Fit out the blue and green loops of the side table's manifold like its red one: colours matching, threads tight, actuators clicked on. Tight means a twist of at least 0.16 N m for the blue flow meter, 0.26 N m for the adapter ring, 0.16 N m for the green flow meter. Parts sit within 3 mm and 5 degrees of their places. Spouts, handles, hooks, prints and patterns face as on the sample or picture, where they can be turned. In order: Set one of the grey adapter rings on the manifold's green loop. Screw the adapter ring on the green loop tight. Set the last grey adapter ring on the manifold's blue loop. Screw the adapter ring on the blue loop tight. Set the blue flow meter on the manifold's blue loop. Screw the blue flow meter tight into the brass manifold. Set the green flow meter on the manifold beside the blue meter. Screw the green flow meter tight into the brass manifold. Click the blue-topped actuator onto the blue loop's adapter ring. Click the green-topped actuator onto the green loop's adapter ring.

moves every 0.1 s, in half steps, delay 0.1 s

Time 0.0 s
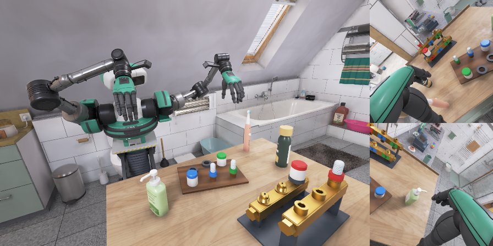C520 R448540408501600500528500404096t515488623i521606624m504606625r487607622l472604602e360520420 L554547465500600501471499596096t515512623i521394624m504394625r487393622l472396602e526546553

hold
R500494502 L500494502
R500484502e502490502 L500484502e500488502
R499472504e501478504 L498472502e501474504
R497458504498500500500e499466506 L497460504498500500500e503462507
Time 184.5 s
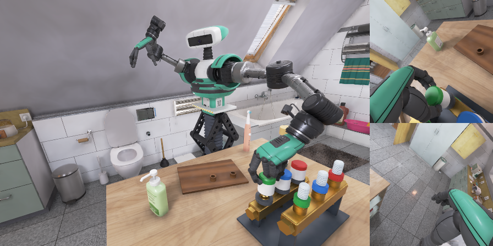C520 R447497490500600500410500455096t515488623i521606624m504606625r487607622l472604602e451479580 L552580352500600500600500502037t516481624i524429625m506429625r490457556l478458551e593517428

L496516501t503458484i498522493m499519492
L498522502t504454481i497525492m499521491
L500522500i497526491m499523490
L500520500r500500499l500500499
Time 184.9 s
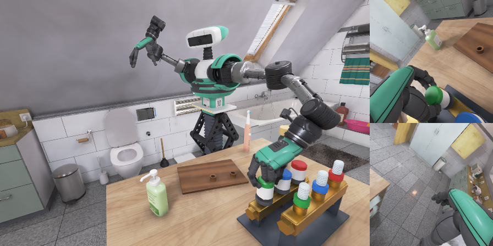C520 R447497490500600500410500455096t515488623i521606624m504606625r487607622l472604602e451479580 L551583352500600500600500502035t515479624i524429626m506430625r490457557l478458552e592518428

L498516500
L500516500t505455480
L500522498
L500528498
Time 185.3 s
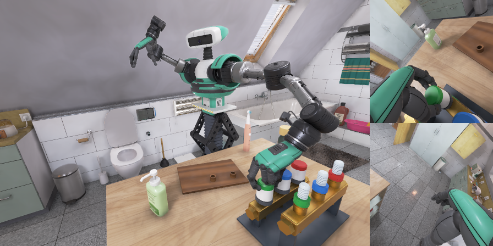C520 R447497491500600499410500455096t515488623i521606624m504606625r487607622l472604602e451479580 L551585352500600500600500503035t515480624i525430625m506430625r490457556l478458551e591518427

L500532498
L500532498
hold
hold
L501522496
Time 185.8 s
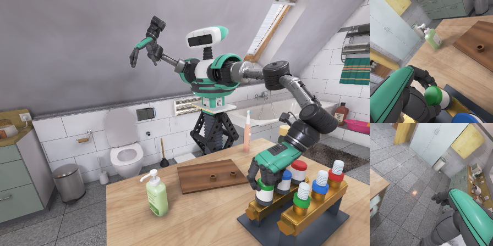C520 R447497492500600499410500455096t515488623i521606624m504606625r487607622l472604602e451479580 L551585352499600499600501503034t514481624i526432625m506431624r490457556l478458551e591519427

L501512496
L500508498
L500502498
L502500498
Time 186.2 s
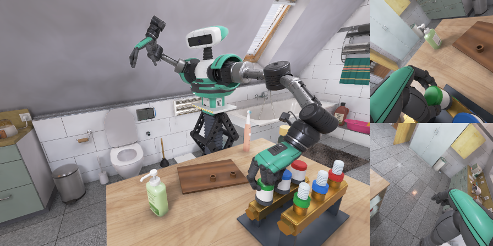C520 R447497491500600499410500455096t515488623i521606624m504606625r487607622l472604602e451479580 L551585352500600500600500503035t514481624i526432625m506431624r490457556l478458551e591518427

L500498498
L500498498
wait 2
L500500498t502475494i497512497m500511497
Lt500501500i500501500m500501500
Li500499500m500499500
L502502498t500501500i500499500m500499500
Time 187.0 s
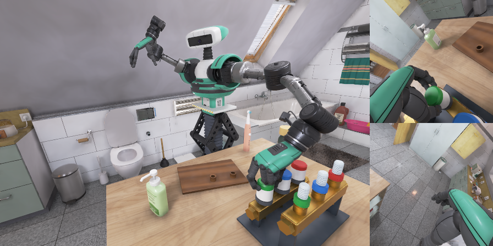C520 R447497491500600499410500455096t515488623i521606624m504606625r487607622l472604602e451479580 L551585352500600500600500502038t515483624i526430625m506430625r490457556l478458551e592518427

Lt500501500i500498500m500498500
Lt500502500i500498500m500498500
Lt500506500i499491500m500491500r500500503l501502502
Lt500504500i499490499m500491500r500501504l500501503
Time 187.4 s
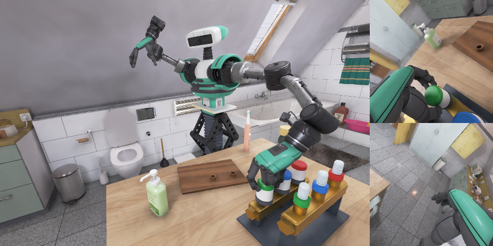C520 R447497490500600500410500455096t515488623i521606624m504606625r487607622l472604602e451479580 L551585351500600500600500502043t515485624i526427626m506427625r490457556l478458551e592518427

Lt500502500i498493499m500494500r500502507l501502506
L498492500t500499500i499499500l500500504
L498478500r499500503
L500456502r500500502l500500502
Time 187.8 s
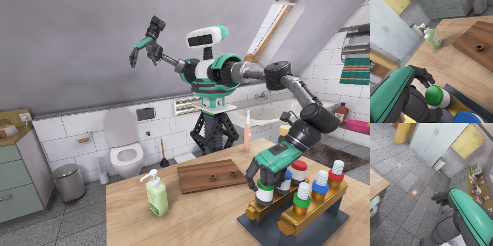C520 R447497490500600500410500455096t515488623i521606624m504606625r487607622l472604602e451479580 L551584351500600500600500502053t515487624i524419625m506420625r490459563l478460556e592518427

L501434508i499501500r500500502
L502422523t501504500i499495500m501495500r500501503
L506426550t501506500i500493500m501493500l501500501
L506440572i500494500e577488549
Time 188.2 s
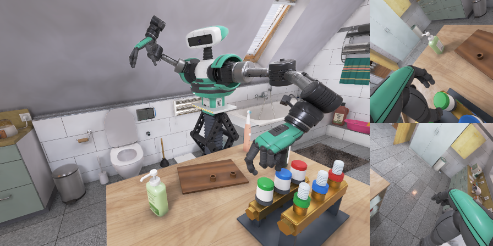C520 R447497490500600500410500455096t515488623i521606624m504606625r487607622l472604602e451479580 L551571355500600500600500503056t515489624i523418625m506417625r490460566l478460558e597516430

L506458584t500503500
L505472578l500501501
L504484560
L502492537
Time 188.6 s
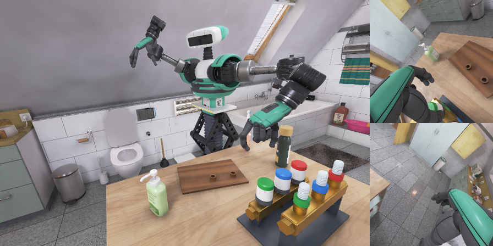C520 R447497491500600500410500455096t515488623i521606624m504606625r487607622l472604602e451479580 L553562371501600499600499503065t515493624i524414625m507413625r490460566l479461559e612513441

L501498516
hold
L500500500
hold
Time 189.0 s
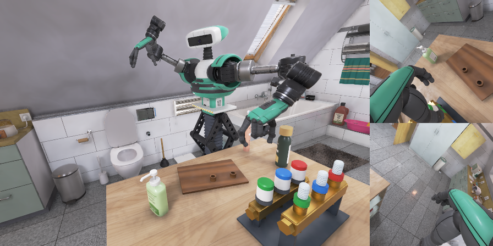C520 R447497490500600500410500455096t515488623i521606624m504606625r487607622l472604602e451479580 L553562374500600500600500503065t515493624i524414625m507413625r490460566l478461559e615512445

hold
hold
hold
hold
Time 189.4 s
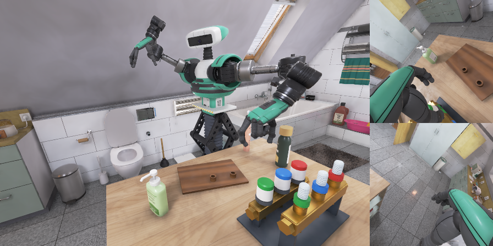C520 R447497490500600500410500455096t515488623i521606624m504606625r487607622l472604602e451479580 L553562374500600500600500503065t515493624i524414625m507413625r490460566l478461559e615512444

hold
hold
hold
hold
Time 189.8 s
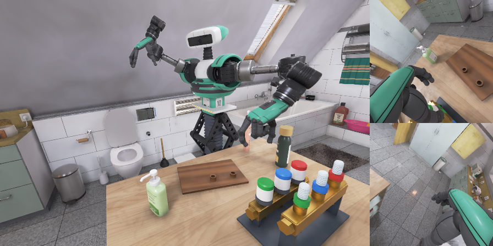C520 R447497490500600500410500455096t515488623i521606624m504606625r487607622l472604602e451479580 L553562374500600500600500503065t515493624i524414625m507413625r490460566l478461559e615512444

done
